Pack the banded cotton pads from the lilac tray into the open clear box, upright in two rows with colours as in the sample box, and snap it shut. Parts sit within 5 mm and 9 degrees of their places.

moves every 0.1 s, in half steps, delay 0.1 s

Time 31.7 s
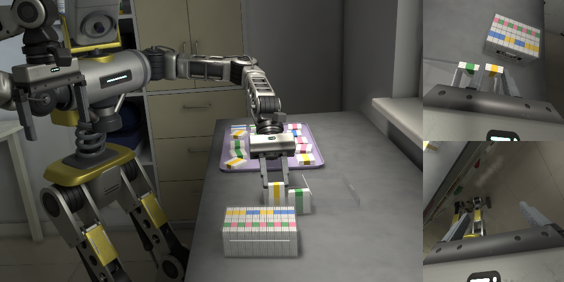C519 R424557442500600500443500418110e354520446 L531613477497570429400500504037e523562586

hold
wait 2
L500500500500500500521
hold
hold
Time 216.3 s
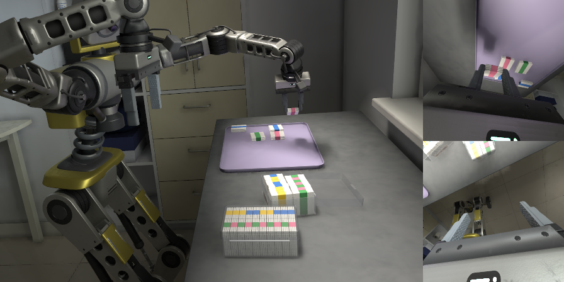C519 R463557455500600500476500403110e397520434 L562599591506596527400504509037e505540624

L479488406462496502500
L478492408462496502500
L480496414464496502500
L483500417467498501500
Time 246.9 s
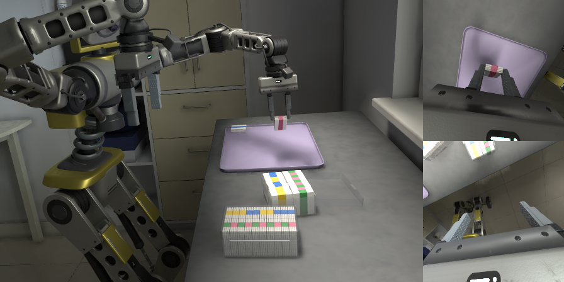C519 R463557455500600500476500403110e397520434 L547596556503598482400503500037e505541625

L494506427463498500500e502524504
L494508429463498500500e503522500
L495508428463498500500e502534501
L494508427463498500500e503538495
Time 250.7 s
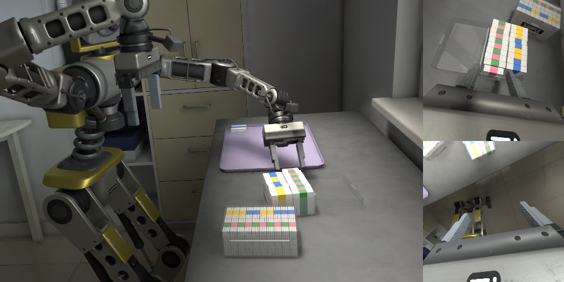C519 R463557455500600500475500403110e397520434 L545616507503570429400500495058e507566608

L500482500
L499468512503498502500
L496460534509492509500
L491464557514488515500
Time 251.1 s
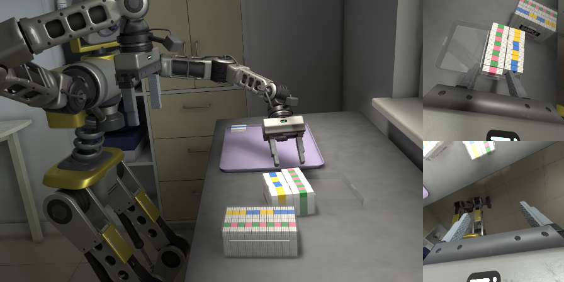C519 R463557455500600500475500403110e397520434 L544610511503573431400497493058e507561611

L487476577519484518500
L485488586522480521500
L487490587524480522500
Re500500500 L487492587524480522500e493462544
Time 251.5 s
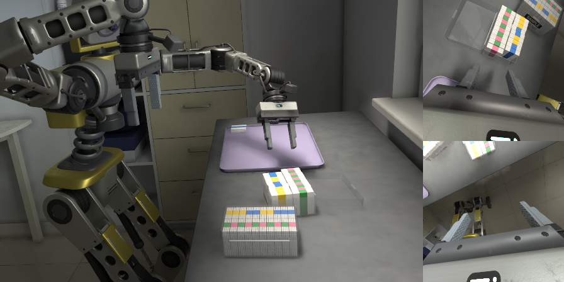C519 R463557455500600500476500403110e397520434 L541606529501583444404485477058e507553623

L484492587524480522500
L484492587524480522500
L487494587524480522500
L487496587522480524500
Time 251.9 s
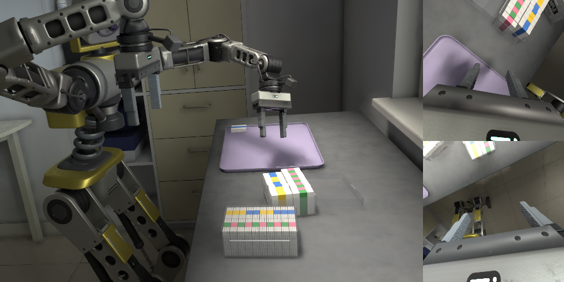C519 R463557455500600500475500403110e397520434 L538604548494591458412476459058e504547632

L486498588522482524500
L486498588522482521500
L487498587522480521500
L488498582522480521500
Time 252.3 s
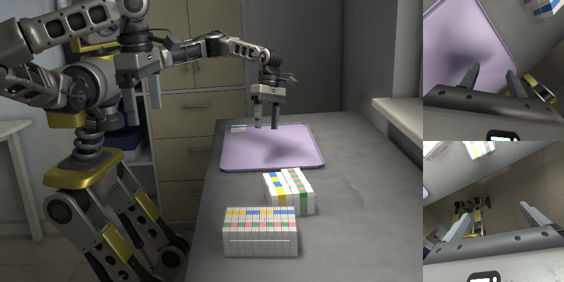C519 R463557455500600500476500403110e397520434 L535604567484595472424470442058e501544640

L488500578522482521500e488486521
L488502578523482519500
L488504582522482521500
L487506587522482521500
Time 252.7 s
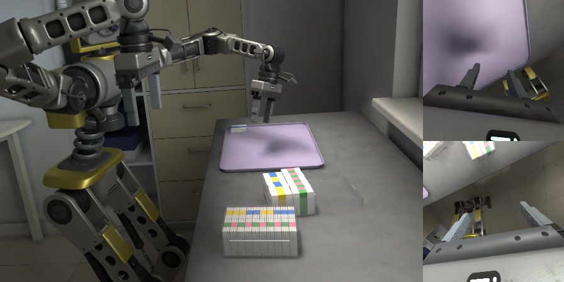C519 R463557455500600500476500403110e397520434 L532604585472595485438470427058e498543645

L486508588522480521500
L484512587524480522500
L485514586524480522500
L487516587524480522500
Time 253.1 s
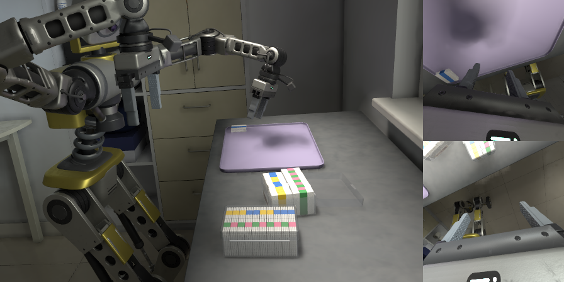C519 R463557455500600500475500403110e397520434 L530606602460592494453474416058e496543649

L487518587522480521500
L487520587522480521500e493504510
L487520587524482522500
L487522587524482522500
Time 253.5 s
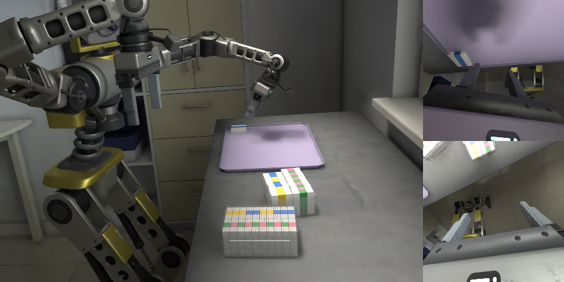C519 R463557455500600500476500403110e397520434 L526611624444583503472485405058e494546652

L487526587524480522500
L487524579522482518500
L488520568518486516500
L492514549513490512500
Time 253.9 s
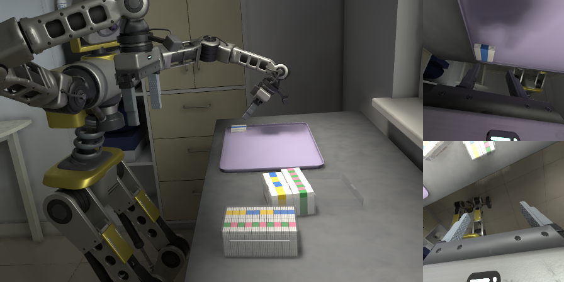C519 R463557455500600500476500403110e397520434 L523616641432573506487497401058e495550651

L497508525508494506500
L499504509
hold
hold
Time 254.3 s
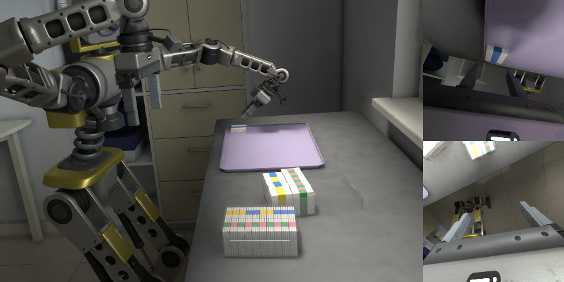C519 R463557455500600500475500403110e397520434 L523617645430571507490500400058e495552651

hold
L492506501
L480512500
L470522501
L467530501
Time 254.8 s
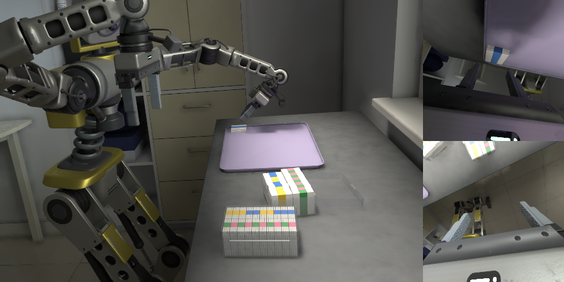C519 R463557455500600500476500403110e397520434 L520619645430571507490500401058e493552654

L477530501499500502500
L490526500
L498518499
L501510498
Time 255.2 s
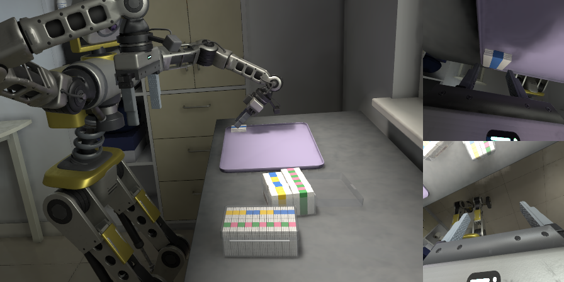C519 R463557455500600500475500403110e397520434 L516625645429570507490500401058e492554655

L501504496
L499500492
L499498487
L499498487
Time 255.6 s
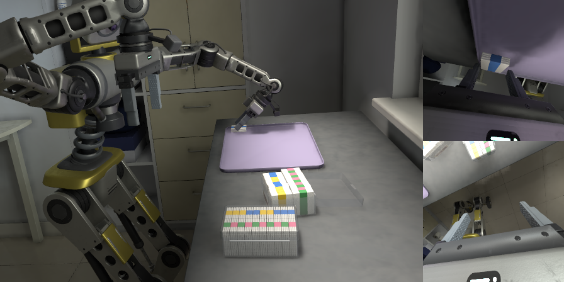C519 R463557455500600500476500403110e397520434 L516626644429570507490500401058e492554655

L499500484
L499500484
L498500489
L500500493
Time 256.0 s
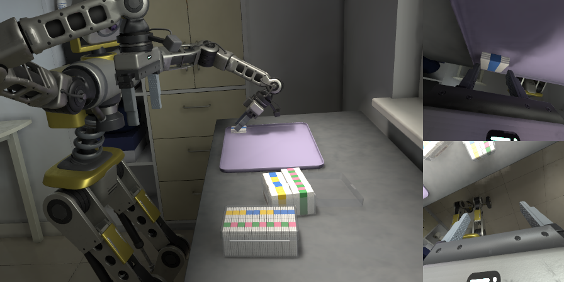C519 R463557455500600500476500403110e397520434 L516626640429571507490500401058e493554654

L510504497
L517508500
L523508502
L526508501500500500494
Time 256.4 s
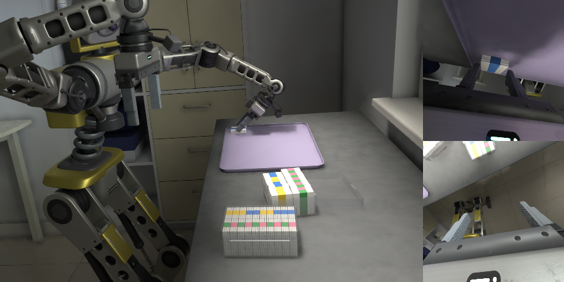C519 R463557455500600500475500403110e397520434 L518627640429571507490500400058e495556651

L522508501
L514506501
hold
hold
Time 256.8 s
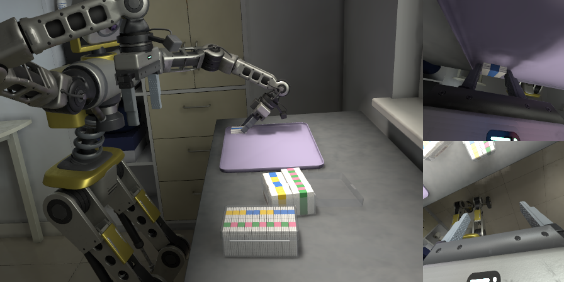C519 R463557455500600500476500403110e397520434 L522628640429570507490500400052e497557647

L500500500500500500484
hold
hold
hold
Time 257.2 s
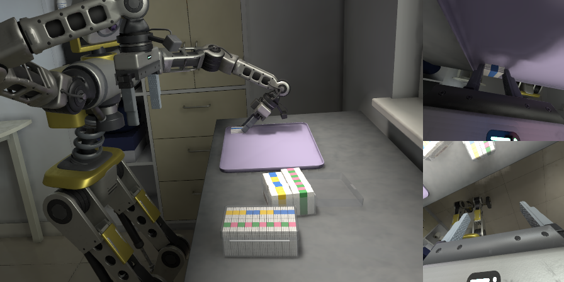C519 R463557455500600500475500403110e397520434 L522628640429570507490499400039e497557647

hold
hold
L500488500
L500472500
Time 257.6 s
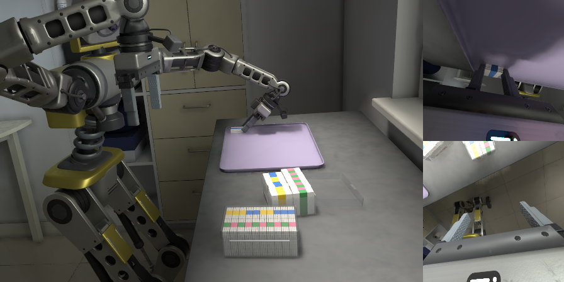C519 R463557455500600500475500403110e397520434 L522627640429570507490500400037e497557647

L500448490498502496500
Re502500501 L502432477493506493500e486454522
L504432454487512488500
L505444435480516483500
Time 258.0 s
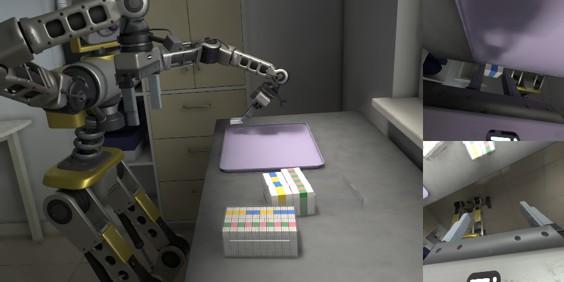C519 R463557455500600500475500403110e397520434 L523616636433574506487496401037e495551651

L506452426478520479500
L506456423478520479500
L506460423478520479500
L505464425475520480500
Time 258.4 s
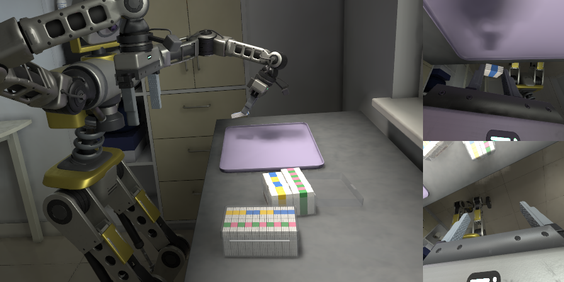C519 R463557455500600500475500403110e397520434 L524604618448585502468483407037e492543654

L505470425475520480500
L506476423478520479500
L506480423478520479500e504484491
L506484423476520478500
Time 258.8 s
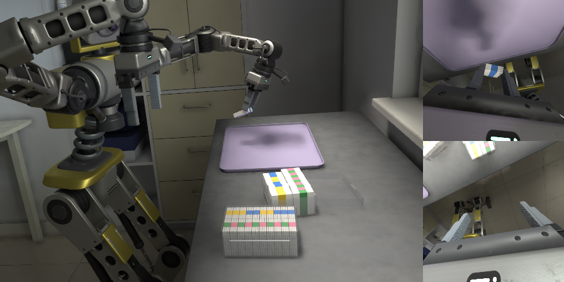C519 R463557455500600500476500403110e397520434 L525598601462592494451474417037e493540652

L506488426476520478500
L506492426478518479500
L506494426477518481500
L505496427477520481500
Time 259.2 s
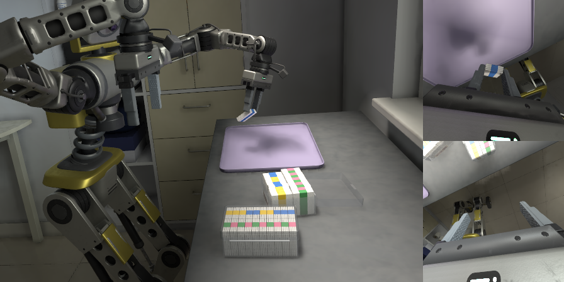C519 R463557455500600500475500403110e397520434 L526596584475595482435470431037e495540650

L505500427478520479500
L506502426478518479500
L505502425478520479500e512500479
L505502425478520479500
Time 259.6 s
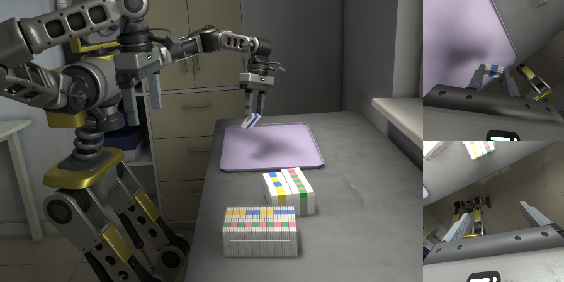C519 R463557455500600500475500403110e397520434 L528597568486594470420471447037e497541646

L506502426476520478500
L506504426476520478500
L505506425476520478500
L506506423476520478500
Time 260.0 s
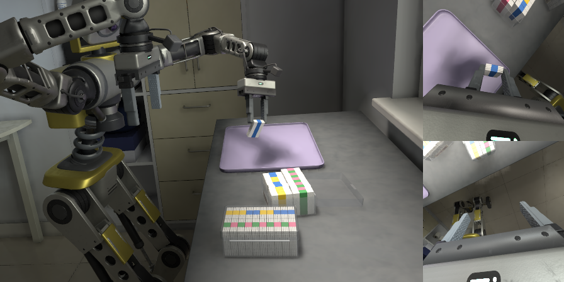C519 R463557455500600500476500403110e397520434 L529597551495589455409478465037e500544641

L508506424478520479500
L506506426478520479500
L505506425476520478500
L505506425475518480500
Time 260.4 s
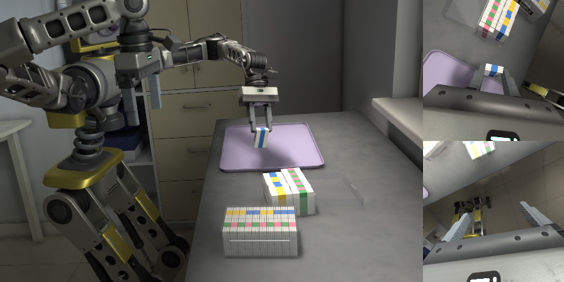C519 R463557455500600500476500403110e397520434 L530599534501580441402488483037e503549634

L506506430478518482500e512522467
L506506440483516483500
L504504461487510488500
L501502481492504494500
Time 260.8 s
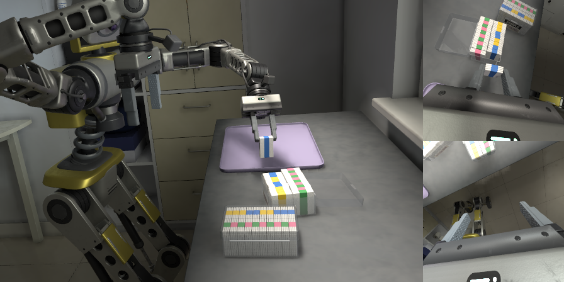C519 R463557455500600500475500403110e397520434 L531600522503571430400499495037e506553628

hold
L500500497500500500500
hold
L500500500
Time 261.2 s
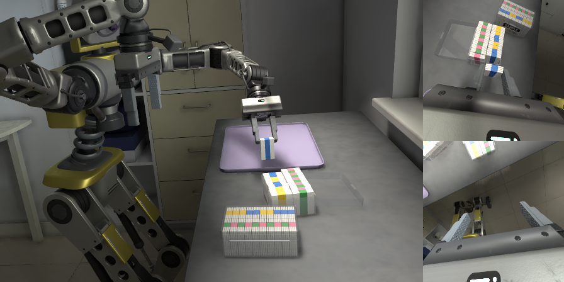C519 R463557455500600500476500403110e397520434 L531600521503571429400500496037e506554627

L500500500
L500504490
L500508476
L500512458
L503514448
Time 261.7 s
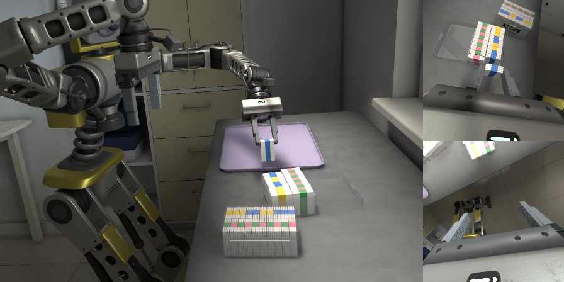C519 R463557455500600500475500403110e397520434 L531601517503571429400499496037e507555622

L502516452501500498500
L500518466
L501516481
L501516491
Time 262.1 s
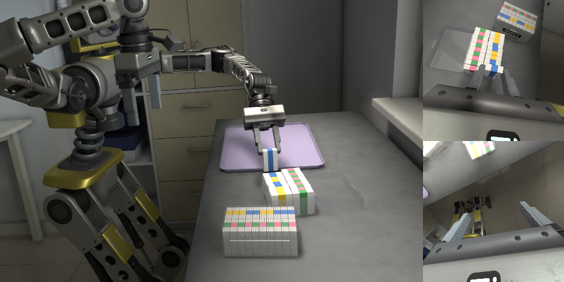C519 R463557455500600500476500403110e397520434 L531605508503571430400500496037e508556614

L501516498500500500500
L498518499
L500526500
L500532500
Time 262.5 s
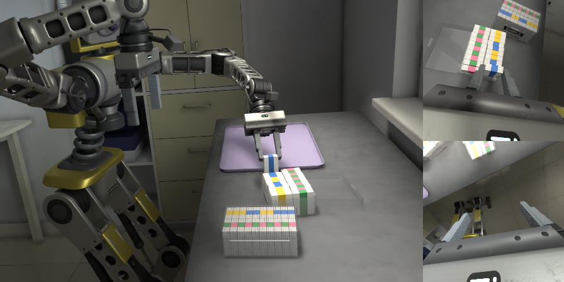C519 R463557455500600500476500403110e397520434 L532609507503571430400500496037e507559613

L500524500
L500514500
hold
hold
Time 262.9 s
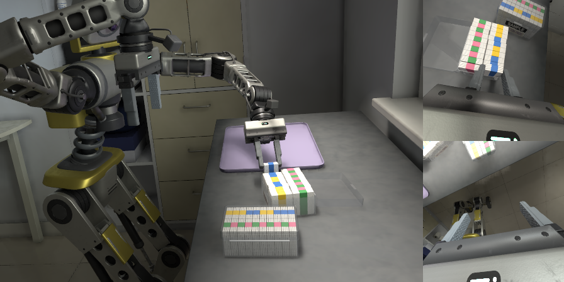C519 R463557455500600500476500403110e397520434 L532613507503571430400500496037e507561613

hold
L500498500500500500521
hold
L500500500
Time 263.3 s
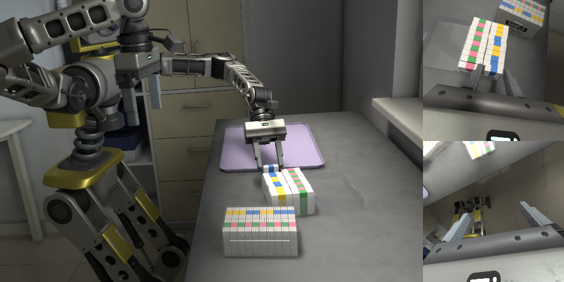C519 R463557455500600500476500403110e397520434 L532613507503571430400500496058e507561613

hold
L500496500
L500486500
L500470500
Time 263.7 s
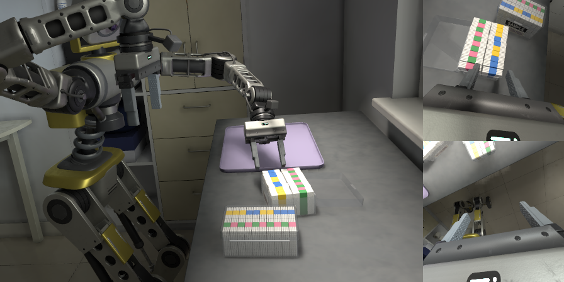C519 R463557455500600500476500403110e397520434 L532613507503571430400500496058e507561613

L500452500
L500446500
L500452500
L500466500
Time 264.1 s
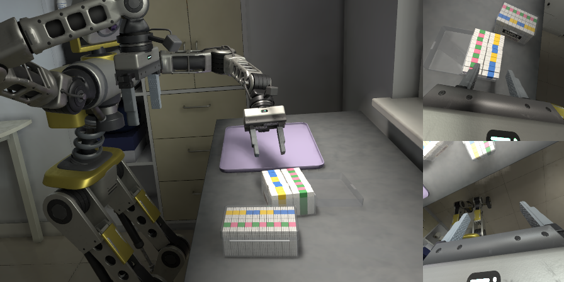C519 R463557455500600500475500403110e397520434 L532601507503571430400500496058e508555614

L500480500
L500490500
hold
hold
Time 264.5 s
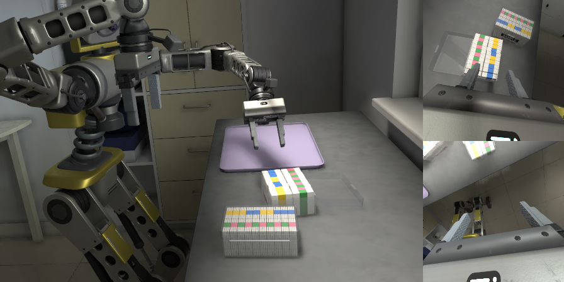C519 R463557455500600500475500403110e397520434 L532598507503571430400500496058e508554614

hold
B500500495
B500500481
R498500499 B500500463
L500500497 B500500451
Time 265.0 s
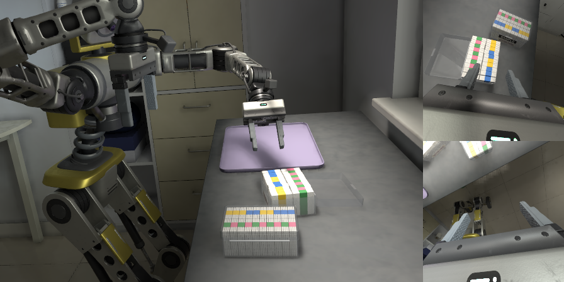C519 R457557453500600500470500405110e390520435 L529599500499571429400500501058e511554609

L498500496 B500500450
B500500460
B500500478
L502500504
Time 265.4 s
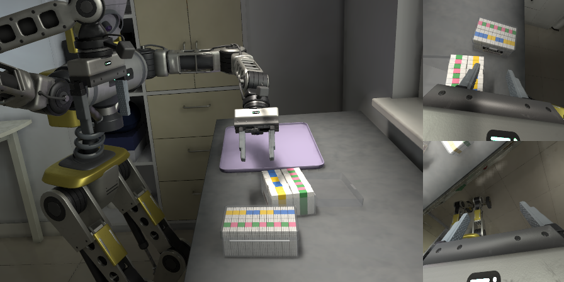C519 R444557447500600500459500409110e375520438 L520599486491571430401500513058e516554595

hold
R502500501
hold
hold
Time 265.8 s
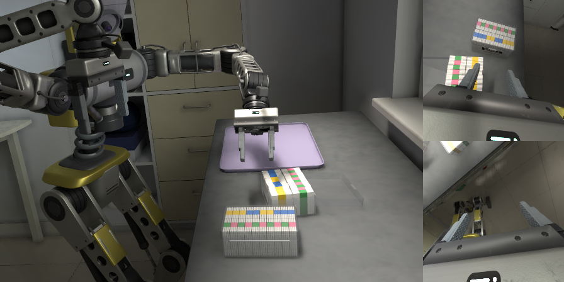C519 R445557447500600500459500409110e376520438 L521599486491571430401500513058e516554596

L505500503499496504495
L511498508499492509500
L522496514498484516500
L529494518501476523495
L530494519499474526500
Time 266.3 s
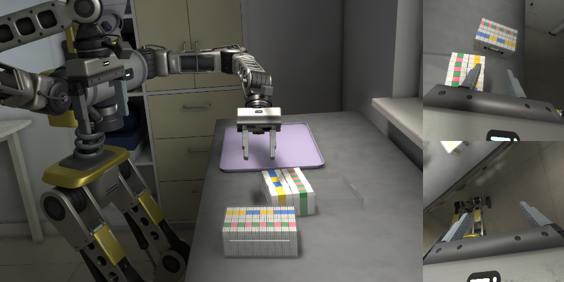C519 R445557447500600500459500409110e376520438 L524598489491570429401491504048e516554599

L532494521499474526497
L532496521499474526500
L532496521499474526500
L532498521499476526500
